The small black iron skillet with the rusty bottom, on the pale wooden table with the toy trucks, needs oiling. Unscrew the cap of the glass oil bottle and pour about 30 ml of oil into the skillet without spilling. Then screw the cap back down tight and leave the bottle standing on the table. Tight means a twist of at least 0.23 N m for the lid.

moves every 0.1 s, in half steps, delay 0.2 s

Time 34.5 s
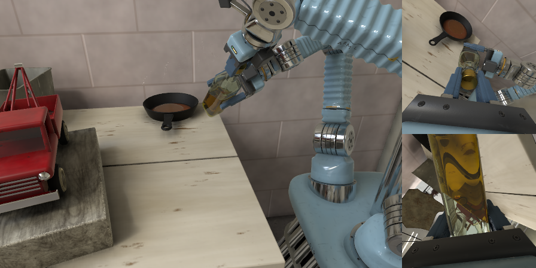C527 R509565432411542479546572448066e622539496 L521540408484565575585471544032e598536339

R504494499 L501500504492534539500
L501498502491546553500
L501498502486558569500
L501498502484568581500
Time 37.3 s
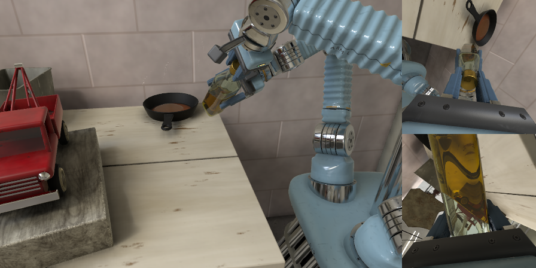C527 R509564432410540481544573447066e622539496 L520541409484565575472425559032e595537336

L501498502
hold
hold
hold
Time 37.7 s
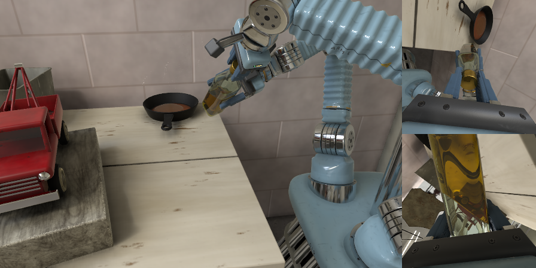C527 R509565432410540481544573447066e622539496 L520541409484565575481424562032e596537336

hold
hold
hold
hold
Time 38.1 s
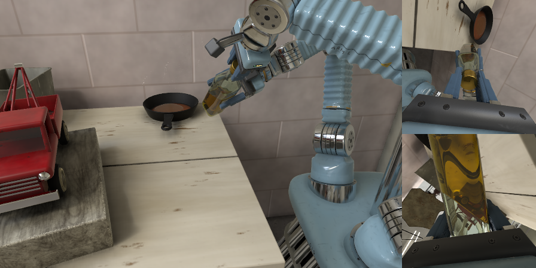C527 R509564432410540481544573447066e622539496 L520541410484565575482424562032e596537336

L501498502498504504522
hold
hold
hold
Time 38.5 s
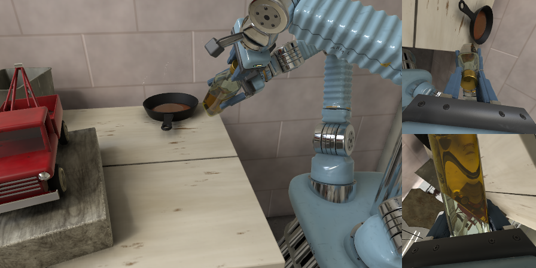C527 R509565432411541480545572448066e622539496 L520541410484565574482424563040e595537336

L504494495501500502500
L505484484
L511470469
L517456454
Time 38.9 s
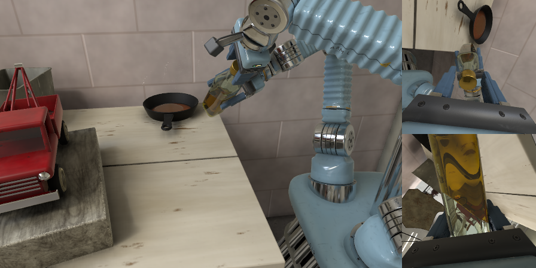C527 R509565432412542479546572448066e622539496 L520541410484565575484424563054e595537336

R498492501 L526448449
R485486504500498500500 L547456469
R470480503498496497500 L562470492
R451470490492492493500 L559484507
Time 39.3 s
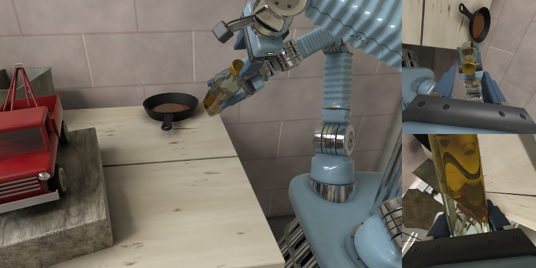C527 R509564432412542479546572448066e622539496 L524533400484564575484423562054e597537335

R440462468488486491500 L542490508
R442456439484482489500 L522496506
R452454413480478488500
R462456395476476486500
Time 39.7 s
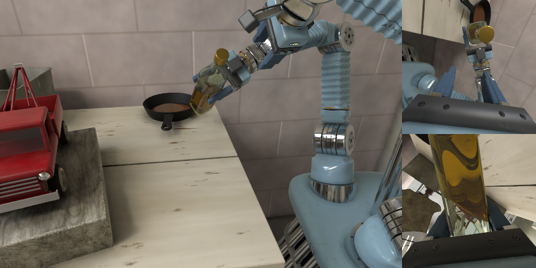C527 R498559428416545470554565447066e616537491 L534530401484564575484424562054e606536334

R466460392476476486500
R470466389476476486500
R471472385478476484500
R473480387478476484500
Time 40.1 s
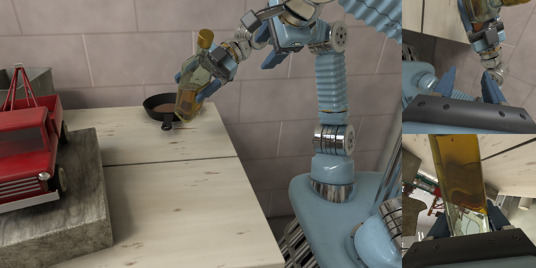C527 R490552408428547450569550447066e603534478 L534530402484565575484424562054e607535334

R474484386476476486500
R474490386476476486500
R477496386475476484500e414538438 L503496500
R478504388475476484500e414548435
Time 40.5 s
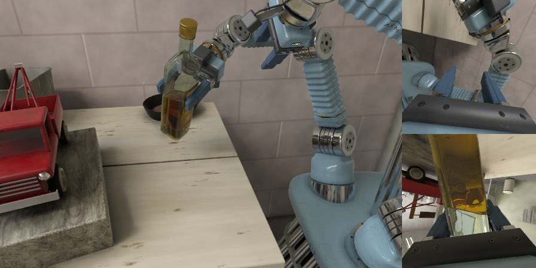C527 R484549385443545431582533453066e587537466 L534530401484564575484424562054e607535334

R478510388475476484500e411558435
R477516389478476484500e410570430
R478522393478476484500e413584424
R481528404478478484500e421594422
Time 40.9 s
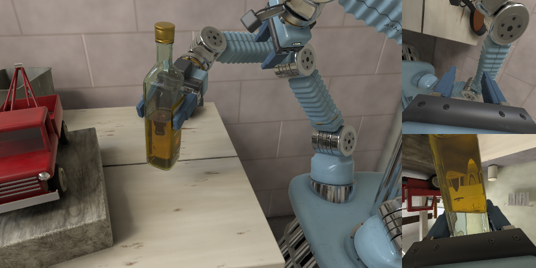C527 R478551362461538416592516464066e570546454 L534530401484564575484424562054e607536334

R482534418479482486500e434598425
R488538446485488491500
R495538471492492496500
R500528490
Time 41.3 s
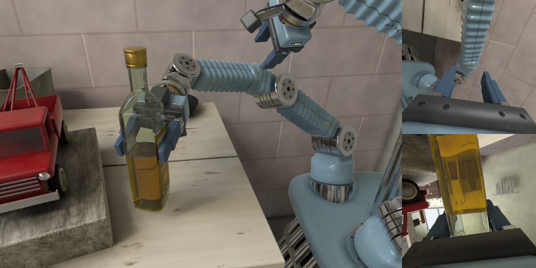C527 R474559343477528407597502476066e554564438 L534530401484564575484424562054e607535334

R502518496499498498500
R503506500
R502500503
hold
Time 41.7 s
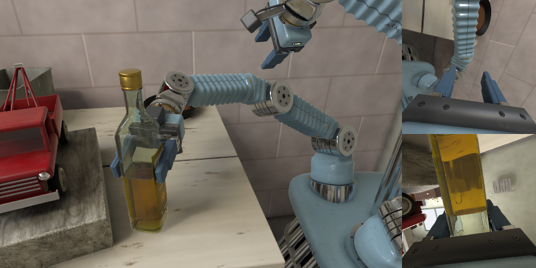C527 R473565340480526406598500479066e551569436 L534530401484564575484424562054e607535334

hold
hold
hold
hold
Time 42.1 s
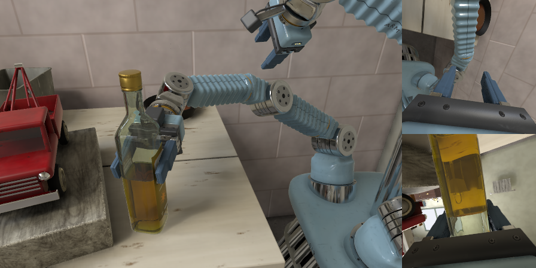C527 R473565340480526406598500479066e551569436 L534530401484564575484424562054e607535334

L501498504
hold
hold
hold
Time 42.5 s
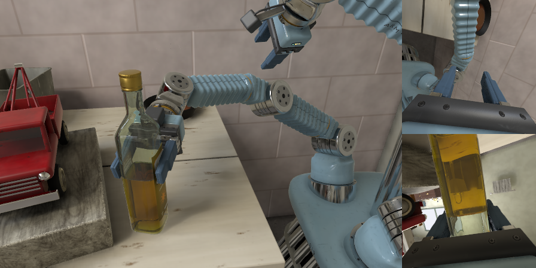C527 R473565340480526406598500479066e551569436 L534530401484564575484424562054e607535334

hold
R502498503499500498524
hold
hold
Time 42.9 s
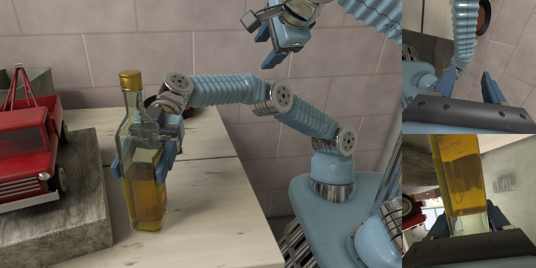C527 R473565340480526406598500479066e551569436 L534530402484564575484424562054e607535334

hold
hold
R505496514
R509494528
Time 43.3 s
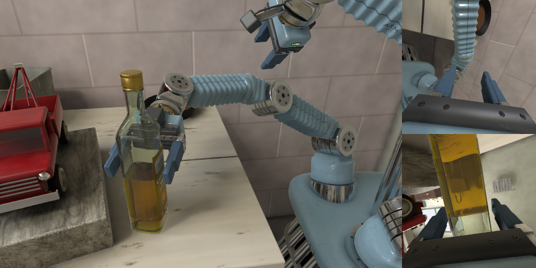C527 R473565340480526406598500479090e551569437 L534530402484564575484424562054e607535334

R512490551 L502496503
R516490569
R519488576
R519488576
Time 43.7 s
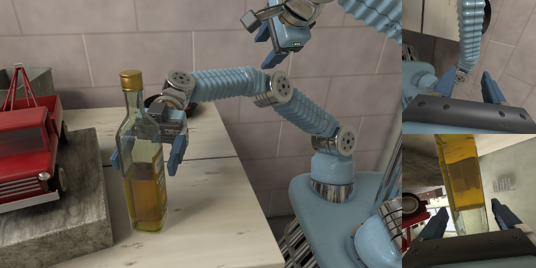C527 R474564347480526406598500479090e552564443 L534530402484564575484424562054e607535335

R516488563
R510492545
R508494524
hold
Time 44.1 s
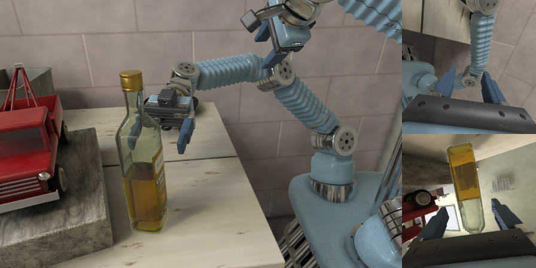C527 R478563361480526406598500479090e557557457 L534530402484564575484424562054e607535335

hold
R500498500
hold
hold
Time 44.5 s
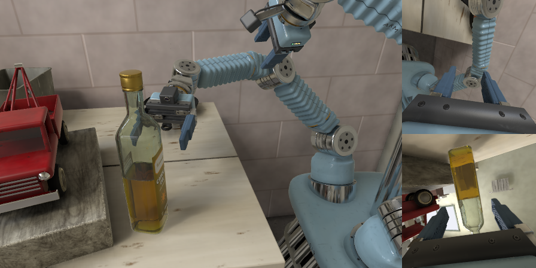C527 R478563363480526406598500479090e558555460 L534530402484564575484424562054e607535335

hold
hold
hold
hold
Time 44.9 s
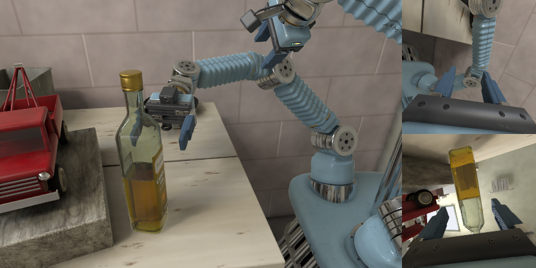C527 R478563363480526406598500479090e558556460 L534530402484564575484424562054e607535335

hold
hold
hold
hold
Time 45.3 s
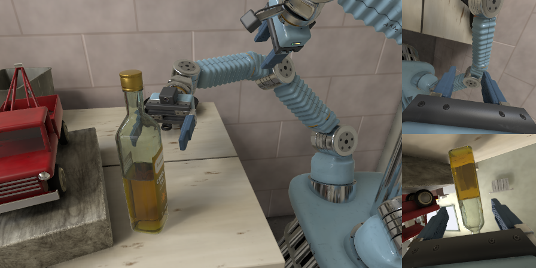C527 R478563363480526406598500479090e558556460 L534530402484564575484424562054e607535335

hold
hold
hold
hold
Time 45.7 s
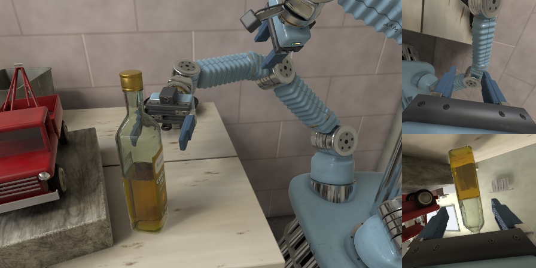C527 R478563363480526406598500479090e558556460 L534530402484564575484424562054e607535335

done
